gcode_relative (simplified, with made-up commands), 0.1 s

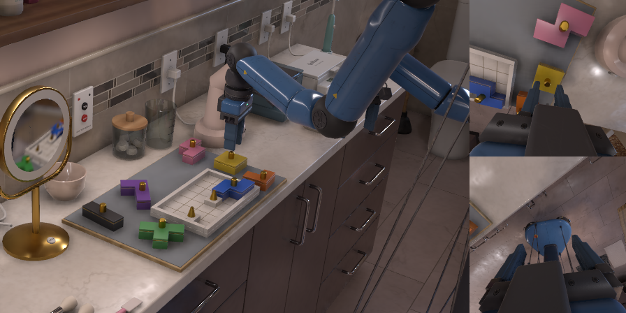R 387 -51 993, 0 0 -100, 0 -100 0, 94. L 543 219 944, 0 0 -100, 50 -86 0, 32. Base. Camera -807 1382 1783, 68 -59 -44, -61 -78 10

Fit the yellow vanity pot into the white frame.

T2 G91 G1 X0.0 Y0.2 Z-3.7
